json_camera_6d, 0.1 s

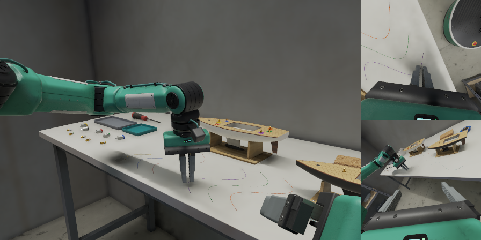R 141 109 268, 1 20 98, 91 41 -9, 110. L 19 147 740, 4 96 27, -99 7 -9, 8. Camera 1153, -4 -97 -25
{"right": {"position": [0.141, 0.109, 0.268], "rotation": [0.422, -0.890, 0.173, 0.907, 0.411, -0.094], "gripper": 0.110}, "left": {"position": [0.019, 0.147, 0.740], "rotation": [0.107, 0.267, -0.958, -0.993, 0.072, -0.091], "gripper": 0.008}}

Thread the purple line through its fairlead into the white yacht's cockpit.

{"right": {"position": [0.141, 0.109, 0.268], "rotation": [0.421, -0.891, 0.172, 0.907, 0.411, -0.094], "gripper": 0.110}, "left": {"position": [0.020, 0.160, 0.737], "rotation": [0.102, 0.283, -0.954, -0.994, 0.074, -0.084], "gripper": 0.009}}
